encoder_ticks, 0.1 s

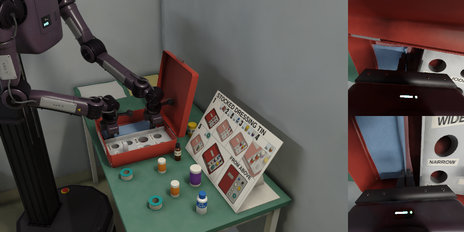R joints -8 -4 -19 80 -31 -74 18, 321 3 25, -13 22 -97, 48 -84 -26, 3. L joints 26 -6 -28 42 7 -80 50, 496 104 27, -13 23 -97, 48 -84 -26, 2. Torso joints 919. Base. Camera 751 -1185 868, -10 86 -51, 99 11 0
1960,2000,1830,2954,1698,1204,2257,3,2348,1978,1730,2524,2128,1133,2617,2,919,0,0,2048

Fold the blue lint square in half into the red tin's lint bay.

1961,2000,1830,2952,1698,1204,2257,16,2351,1977,1731,2517,2127,1136,2617,16,919,0,0,2048
